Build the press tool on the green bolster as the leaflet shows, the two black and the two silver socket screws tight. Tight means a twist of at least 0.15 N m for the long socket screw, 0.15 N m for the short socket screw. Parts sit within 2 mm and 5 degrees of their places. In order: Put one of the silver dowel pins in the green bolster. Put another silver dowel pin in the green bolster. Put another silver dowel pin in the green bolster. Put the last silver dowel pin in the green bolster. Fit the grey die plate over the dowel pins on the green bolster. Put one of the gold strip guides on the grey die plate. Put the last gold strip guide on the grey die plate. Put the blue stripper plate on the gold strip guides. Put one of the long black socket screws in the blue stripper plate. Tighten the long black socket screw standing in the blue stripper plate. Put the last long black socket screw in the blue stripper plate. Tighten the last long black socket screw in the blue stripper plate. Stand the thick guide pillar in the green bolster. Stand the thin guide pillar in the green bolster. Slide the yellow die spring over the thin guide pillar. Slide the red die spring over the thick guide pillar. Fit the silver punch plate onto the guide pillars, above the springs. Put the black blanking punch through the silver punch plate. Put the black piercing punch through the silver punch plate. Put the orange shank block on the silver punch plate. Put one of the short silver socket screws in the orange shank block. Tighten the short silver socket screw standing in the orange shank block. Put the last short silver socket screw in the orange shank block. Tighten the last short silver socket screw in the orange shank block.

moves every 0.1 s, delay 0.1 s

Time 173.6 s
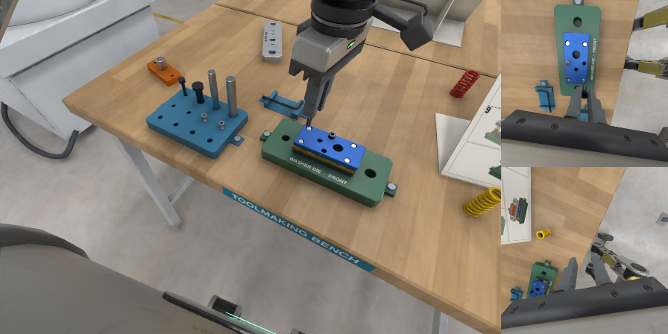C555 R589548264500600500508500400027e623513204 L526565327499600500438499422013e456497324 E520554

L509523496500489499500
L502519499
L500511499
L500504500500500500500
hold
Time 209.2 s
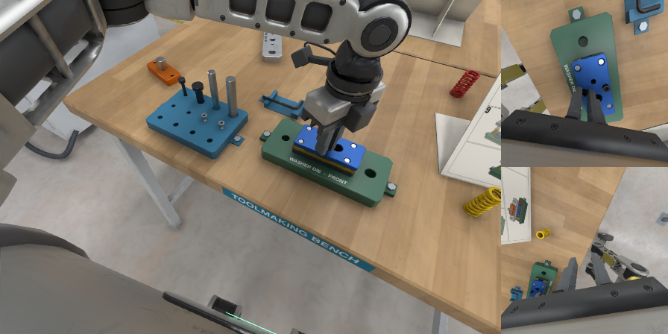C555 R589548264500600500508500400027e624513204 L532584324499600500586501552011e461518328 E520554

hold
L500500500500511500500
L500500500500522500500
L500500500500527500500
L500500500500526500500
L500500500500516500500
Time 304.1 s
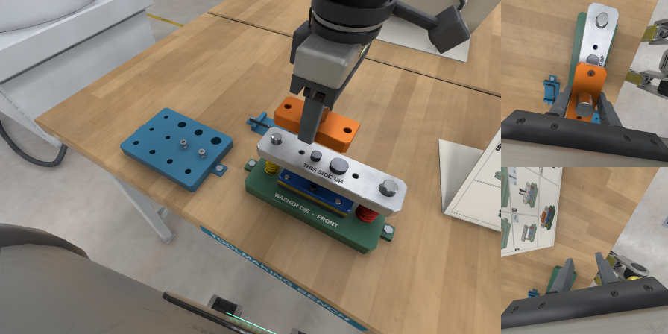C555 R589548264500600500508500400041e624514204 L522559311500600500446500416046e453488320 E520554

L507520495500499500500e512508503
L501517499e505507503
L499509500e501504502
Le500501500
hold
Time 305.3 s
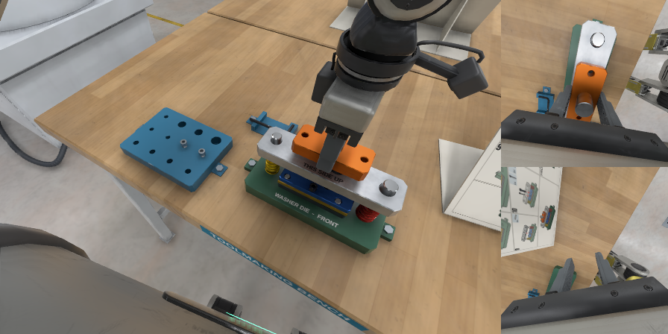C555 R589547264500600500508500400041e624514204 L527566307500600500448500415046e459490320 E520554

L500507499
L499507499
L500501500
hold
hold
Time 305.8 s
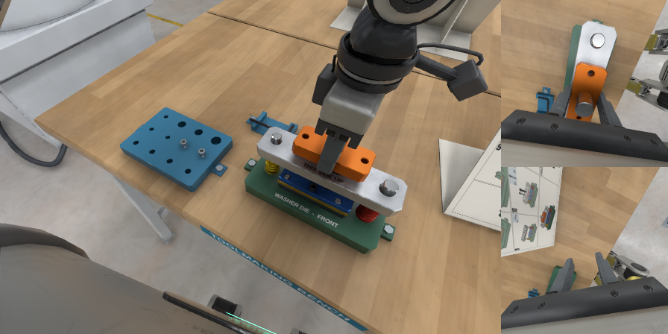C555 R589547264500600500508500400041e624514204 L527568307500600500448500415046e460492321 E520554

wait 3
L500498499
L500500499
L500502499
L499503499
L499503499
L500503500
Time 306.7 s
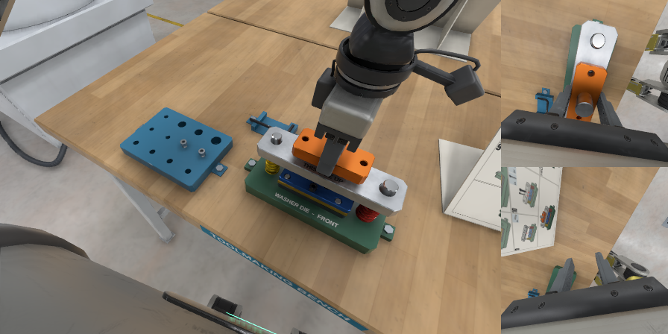C555 R589547264500600500508500400041e624514204 L527569307500600500448500415046e460492321 E520554

L500504500
L500504500
L500502500
hold
hold
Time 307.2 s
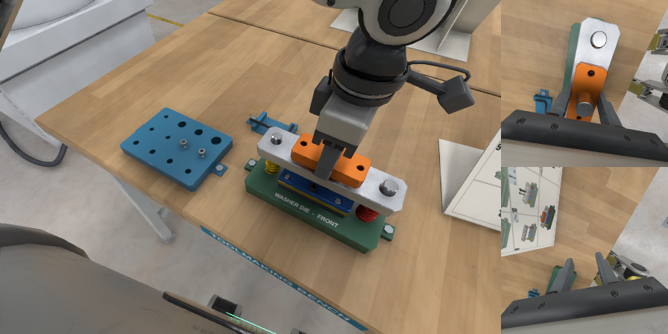C555 R589547264500600500508500400041e624514204 L527571307500600500448500415046e461493322 E520554

L500501500500500500514
L500499500
hold
hold
hold
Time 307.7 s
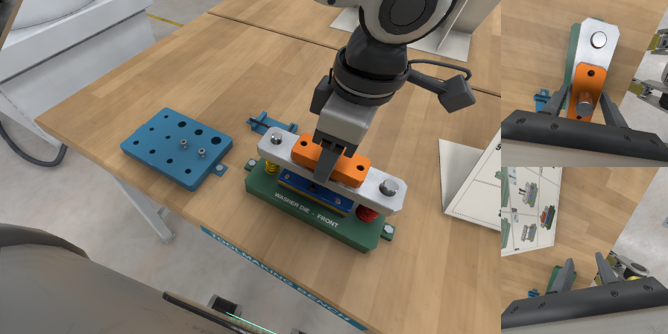C555 R589547264500600500508500400041e624514204 L527571307500600500448500415060e461493321 E520554

L500488500
L497476501500500500486
L484475506
L469482511500500500473
L457497516e456498502
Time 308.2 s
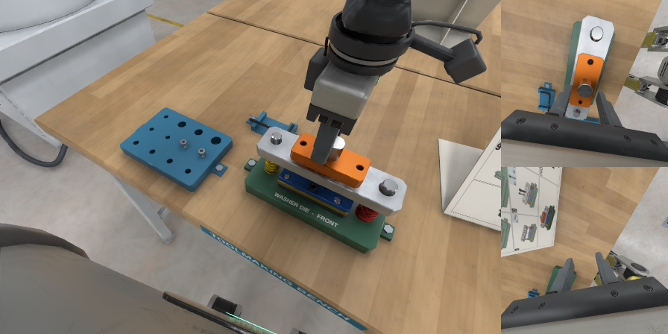C555 R589547264500600500508500400041e624514204 L521562310500600500448500415032e451490321 E520554

L450509519500500501496e450504501
L448515520e448511500
L447516520e447515497
L447516520500499500500e447515492
L448517519
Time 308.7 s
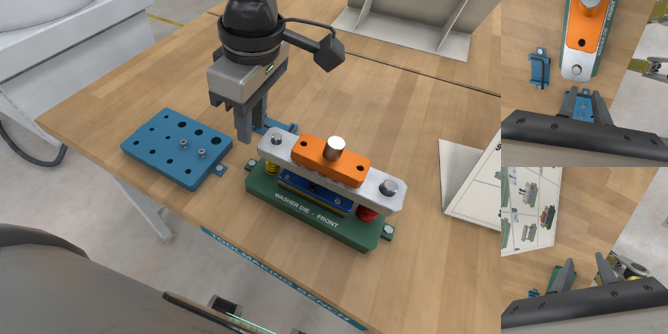C555 R589548264500600500508500400041e624514204 L495568319500600500448500415028e429494321 E520554

L454524517
L461533514
L474537510
L487535505
L496527502e498517504
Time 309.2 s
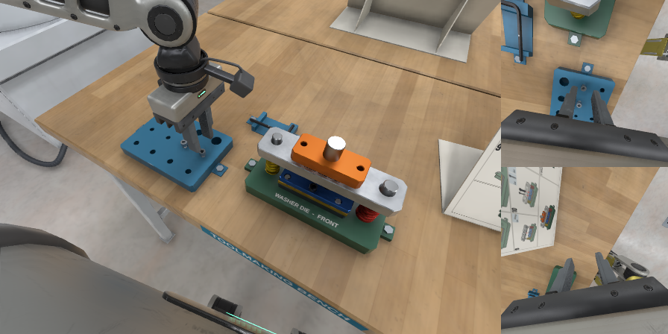C555 R589548264500600500508500400041e624514204 L475584327500600500448500414028e408506316 E520554

L499519500e501514504
L500511500
hold
L501501500
hold
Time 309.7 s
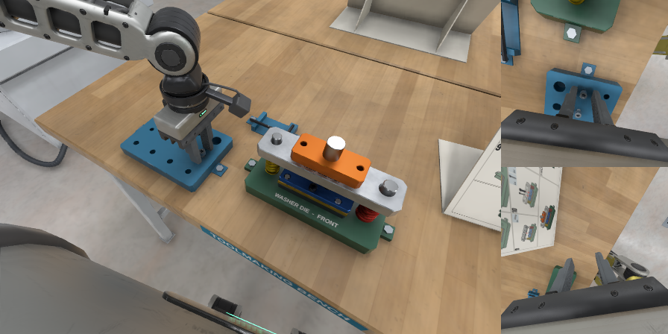C555 R589548264500600500508500400041e624514204 L475591327500600500448500414028e408511318 E520554

L500500500
hold
L500500500500500500473
L500500501
L500499501
L500499501
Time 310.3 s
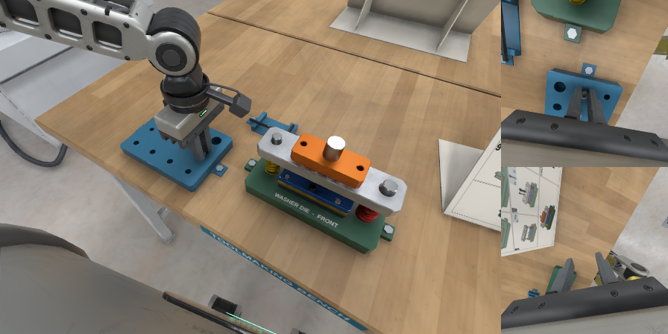C555 R589548264500600500508500400041e624514204 L475591327500600500448500414013e408511318 E520554

hold
hold
hold
L500489500
L501476500
L502463499500501500500
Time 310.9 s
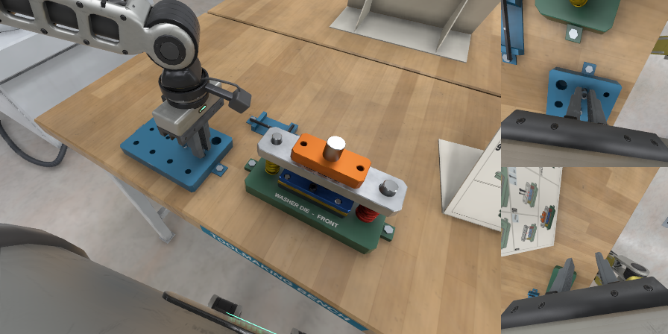C555 R589548264500600500508500400041e624514204 L475588327500600500448500414013e408511317 E520554

L504456498500502500500
L512452495499503500500e506478497
L521453491499503500500
L531459487500503500500
L539467484500503500500
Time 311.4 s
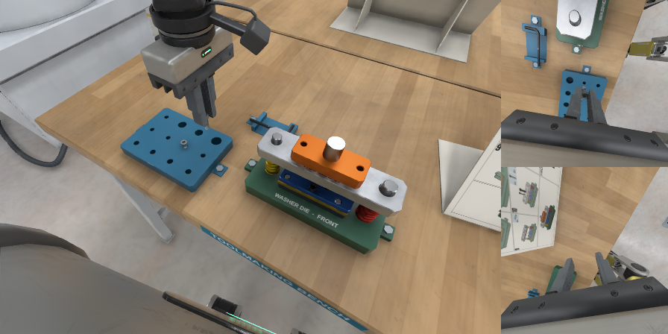C555 R589548264500600500508500400041e624514204 L482564324500600500445500417013e409501315 E520554

L546477481500504500500
L549485480500504500500e549480508
L551489479499504500500e551482505
L551490479499503499500e552486503
L551491479500503499500
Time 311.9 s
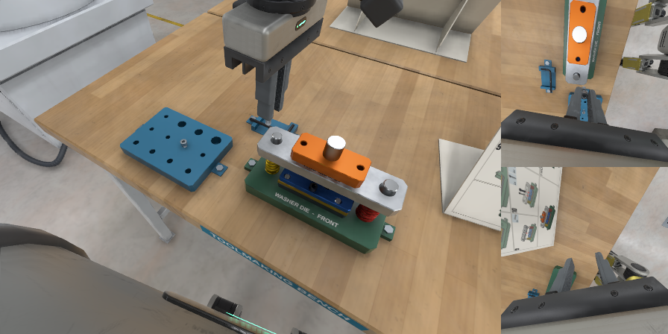C555 R589547264500600500508500400041e624514204 L510553312499600500439499421013e439488320 E520554

L551492479500503499500
L550495479500503499500
L546498481500503499500
L533509487500503499500
L518520493e520506498
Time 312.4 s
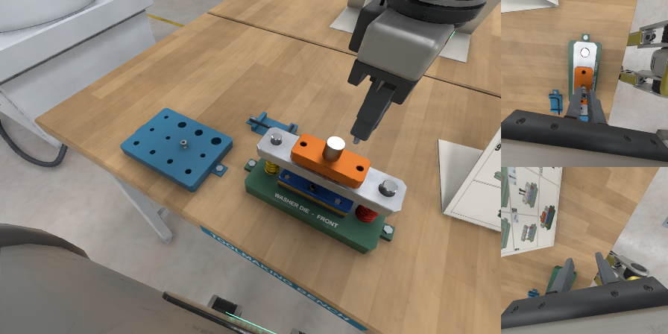C555 R589548264500600500508500400041e624514204 L534551303500600500435500424013e462487318 E520554

L506522498
L501517500
L500510500
hold
hold
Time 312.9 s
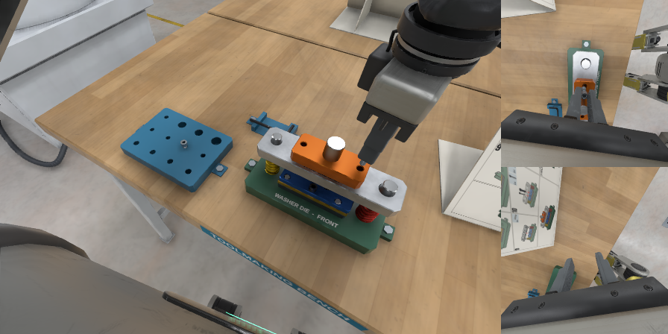C555 R589548264500600500508500400041e624514204 L537560301500600500434500425013e468490318 E520554

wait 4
L499501500
L499501500500500501500
L499503500
L500504499
L500505500
L500505500
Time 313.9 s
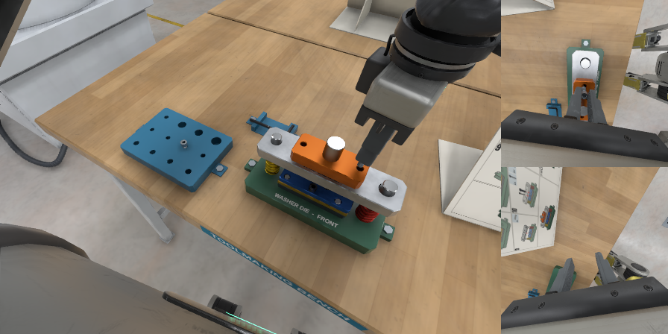C555 R589548264500600500508500400041e624514204 L536561301499600500434500425013e468490318 E520554

L500506500
L500506500
L500506500
L500505500
L500505500
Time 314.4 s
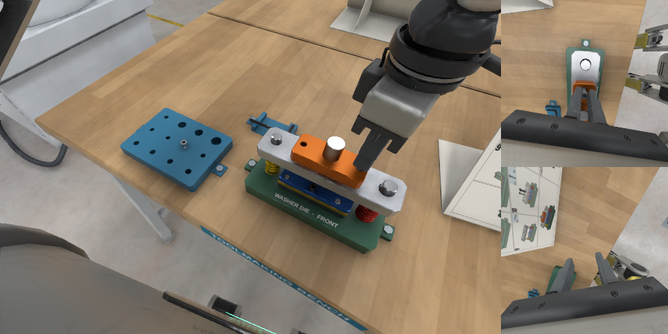C555 R589548264500600500508500400041e624514204 L536564301500600500434500425013e469492319 E520554

L500506500
L500505500
hold
hold
hold
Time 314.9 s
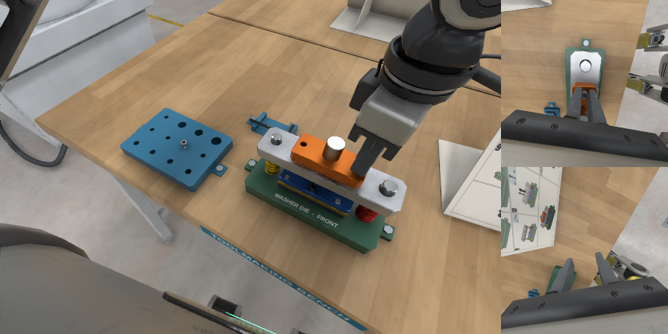C555 R589548264500600500508500400041e624514204 L536566301500600500434499425013e469493319 E520554

hold
L500499501500523500500
L500499500500545499500
L500499501500553499500e497511506
L500499501500553500500
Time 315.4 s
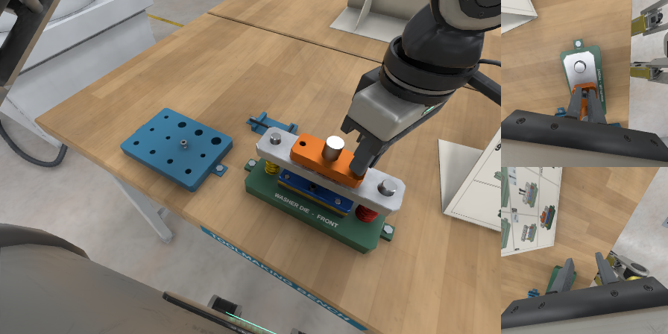C555 R589548264500600500508500400041e624514204 L536566301500600500413499451013e469496320 E520554

L500499501500553500500
L500499500500553499500
L500499500500554499500e499508503
L500499500500554500500
L501499500500553500500
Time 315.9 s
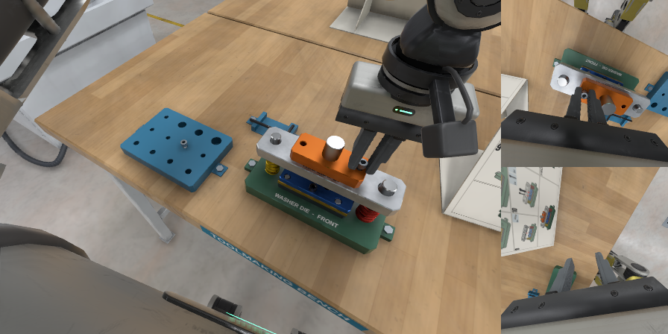C555 R589548264500600500508500400041e624514204 L536566301500600499412500547013e468502323 E520554

L501499500499553499500
L501499500499554499500e501508502
L501499500500554499500
L501499499500554499500
L501499499500553500500
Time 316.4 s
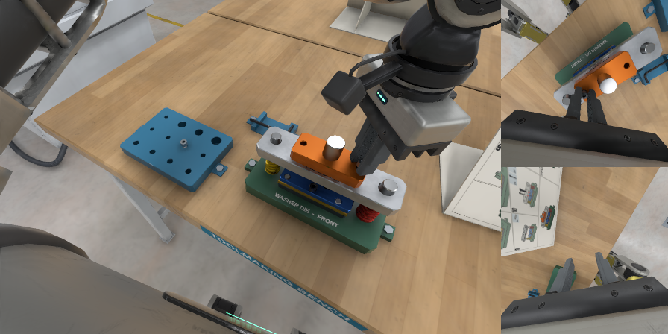C555 R589547264500600500508500400041e624514204 L536566302499600499493501600013e468507325 E520554

L501499499500553500500e501505501
L501499499499554499500
L501499499499554499500
L501499498499554500500e500505501
L500499498500554500500
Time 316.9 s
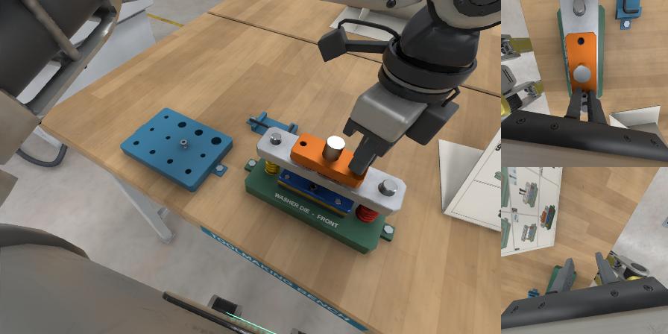C555 R589548264500600500508500400041e624514204 L536566302499600500586501551013e469512325 E520554

L500499498500554500500
L500499498499554500500
L500499499499554500500e499504501
L500499499499554500500
L500499499500553500500
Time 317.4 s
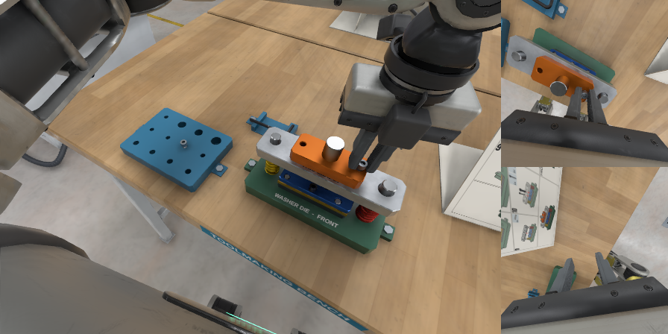C555 R589548264500600500508500400041e624514204 L536566302499600500593501463013e469515326 E520554

L499499499499553499500
L499499499499554499500e498503501
L499499500500554500500
L499499500500548500500
L499499500500520500500
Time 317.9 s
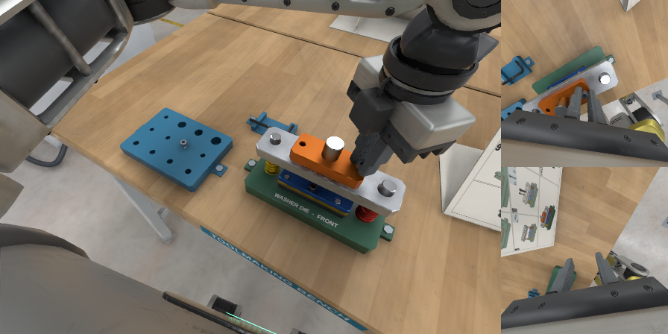C555 R589548264500600500508500400041e624514204 L536566301500600500518500402013e469517326 E520554

L499499500500488500510
L499499500500464501509e501494499
L499500501500452501500
L500501501500447501500
L500500500500446500500e500493499
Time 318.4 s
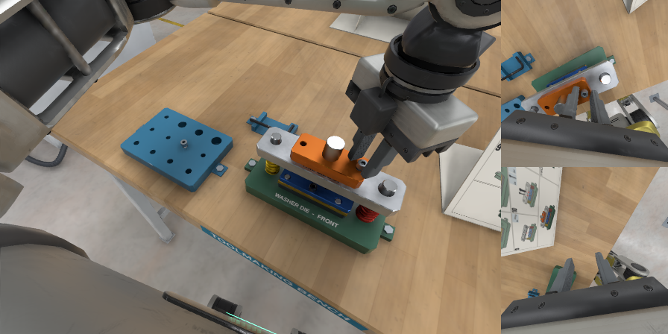C555 R589548264500600500508500400041e624514204 L536566302499600500550501414022e469517326 E520554

L500500499501447500500
L500500500501447500500
L500500500500447500500
L500499500500446500500e500493499
L500499500500446501500
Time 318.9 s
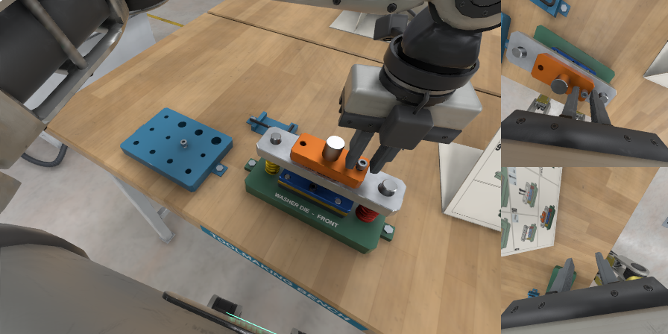C555 R589548264500600500508500400041e624514204 L536566301499600500599501486022e469514326 E520554

L500500500500447501500
L500501500500447500500e499494499
L500500500500447500500
L500499500500446500500
L500499500500446500500e499490498
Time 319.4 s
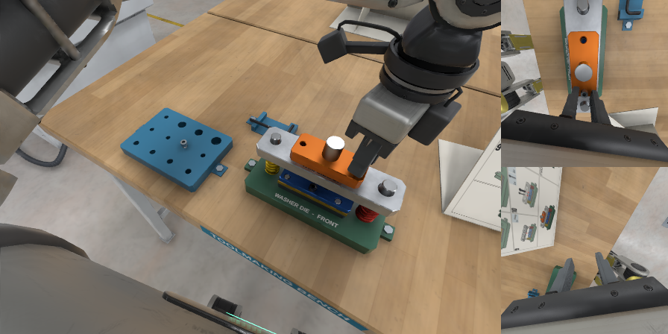C555 R589548264500600500508500400041e624514204 L536566301499600499556501583022e469510325 E520554

L500500500500447500500
L500500500500447501500
L500500500500447501500
L500500499500447500500e499489497
L500500499500446500500
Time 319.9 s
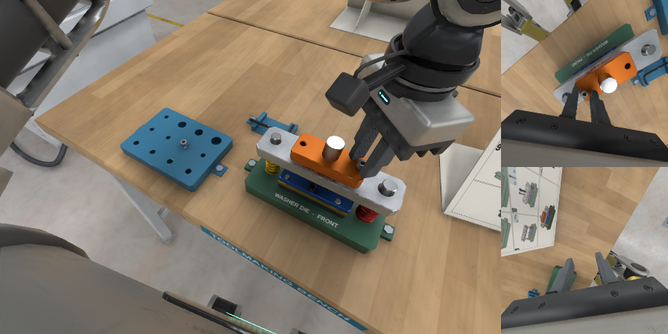C555 R589548264500600500508500400041e624514204 L536566302499600499470500595022e469506324 E520554

L500499500500446500500
L500499500500447500500
L500499501500447500500e500488496
L500500500500447501500
L500500500500447500500
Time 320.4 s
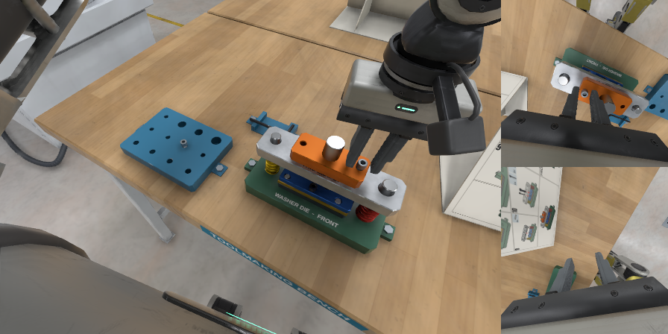C555 R589547264500600500508500400041e624514204 L536566301500600499403500525022e468501323 E520554

L500500500500447500500e500488495
L500500500501446500500
L501500500501446500500
L500500500500451500500e502487493
L500499500500469500500
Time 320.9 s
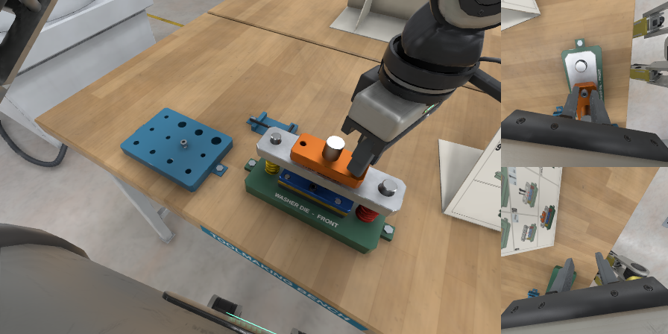C555 R589548264500600500508500400041e624514204 L536566301500600500427500431022e469494320 E520554

L500499500500489500500
hold
hold
L500500500500523500479
L500500500500546500500
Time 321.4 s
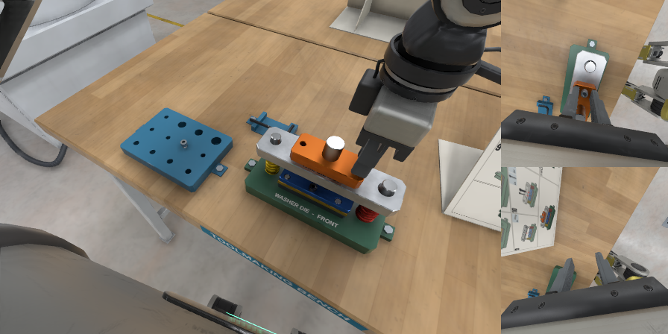C555 R589548264500600500508500400041e624514204 L536565301500600500445500416022e469493319 E520554

L500501500500555500500
L500501500500555500500e500511505
L500501500500555500500
L500501501500555500500
L500501501500556500500
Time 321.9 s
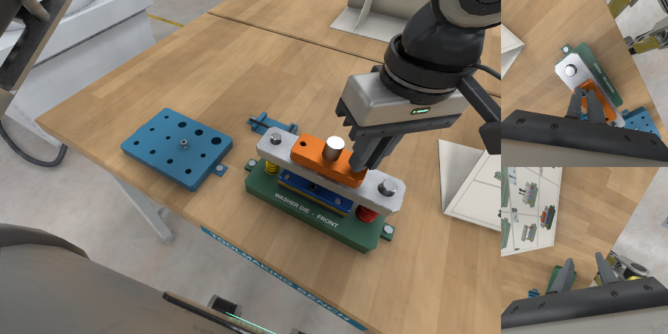C555 R589548264500600500508500400041e624514204 L536566301500600500400500493012e468498322 E520554

L500501501500556500500e501509503
L500501501501555500500
L500501501501555500500
L501501500500555500500
L501501500500555501500e501508502
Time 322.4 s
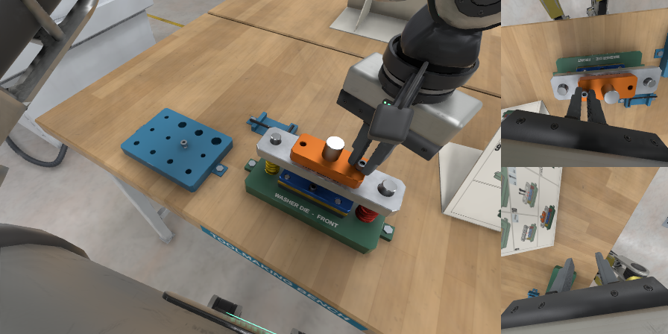C555 R589548264500600500508500400041e624514204 L536566302500600501453499588011e468506324 E520554

L501501500500555500500
L501501500500555500500
L501501500500555500500e499507502
L501501500500556500500
L501501500500556500500
